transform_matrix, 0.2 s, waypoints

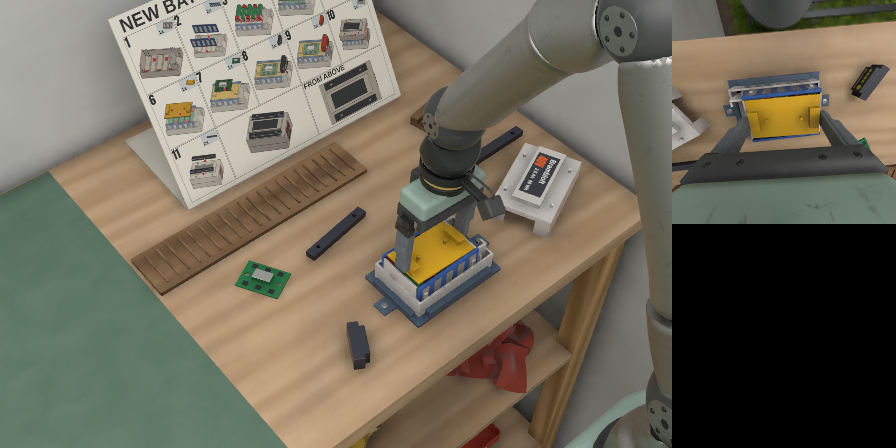R 460 -43 75, 0 6 -100, -1 100 6, 99. Base. Camera -104 582 1065, 51 -41 -75, -63 -78 0
matrix: -1.000 -0.006 -0.001 0.460 -0.006 0.998 0.064 -0.043 0.000 0.064 -0.998 0.075; gripper: 0.099
base: 0.000 0.000 0.000

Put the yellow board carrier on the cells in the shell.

matrix: -1.000 -0.006 -0.001 0.461 -0.006 0.999 0.051 -0.043 0.000 0.051 -0.999 0.074; gripper: 0.095
